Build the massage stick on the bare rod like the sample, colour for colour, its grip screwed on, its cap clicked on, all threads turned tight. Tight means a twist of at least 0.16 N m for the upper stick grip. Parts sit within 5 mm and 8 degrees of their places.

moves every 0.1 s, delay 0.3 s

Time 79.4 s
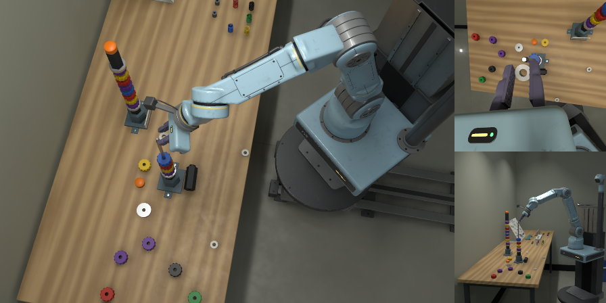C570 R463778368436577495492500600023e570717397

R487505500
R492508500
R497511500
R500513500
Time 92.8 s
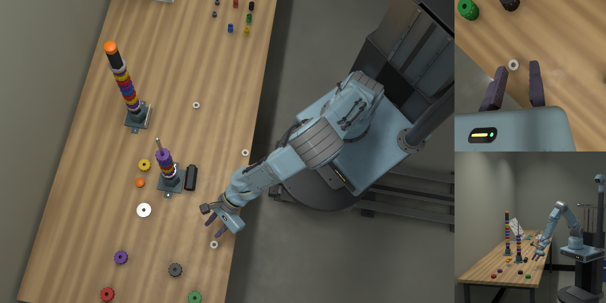C570 R493860320444567451434500575035e555751347

R501503498
hold
hold
R497502498
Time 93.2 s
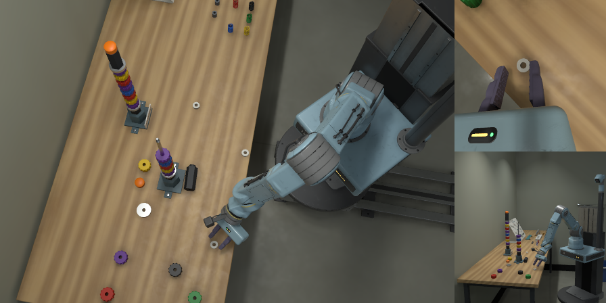C570 R494866316445567449432500573035e555756343

R495506496
R494511495
R495513495
R497512497
R499509499
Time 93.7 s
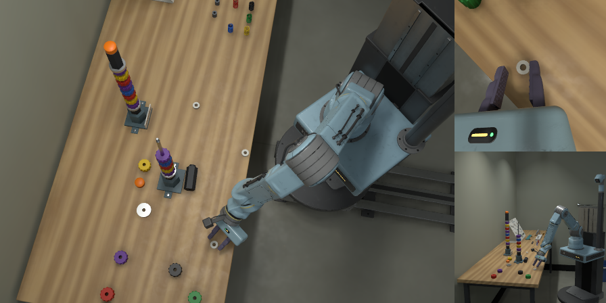C570 R493867315446567449432500573035e554759342

R500505501
R500502500
hold
R500500500500500500478
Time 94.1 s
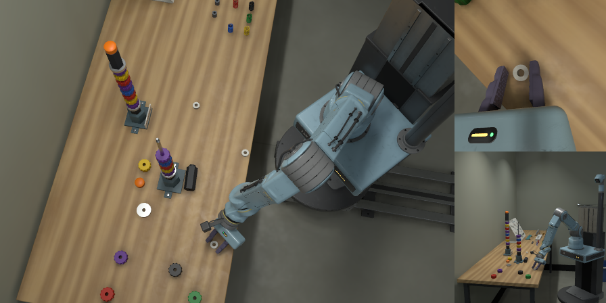C570 R492872314445567449432500573035e552763340

hold
hold
hold
hold
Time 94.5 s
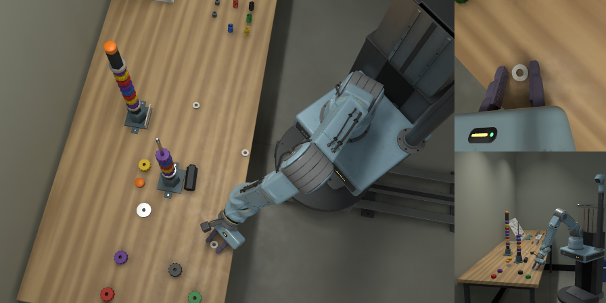C570 R492872314445567449432500573027e552763340

hold
R500498500
R499491501
R499482503
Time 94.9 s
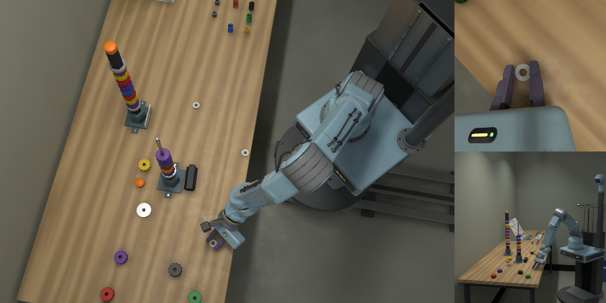C570 R492872314445567449432500573022e552763340

R495470512
R492460521e500464531
R490455527
R489454529500501500500
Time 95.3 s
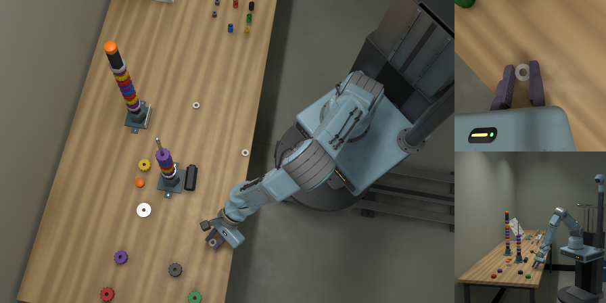C570 R491867315446567449432500573022e554756344

R489455530
R489455530
R489455531
R489455531500501500500
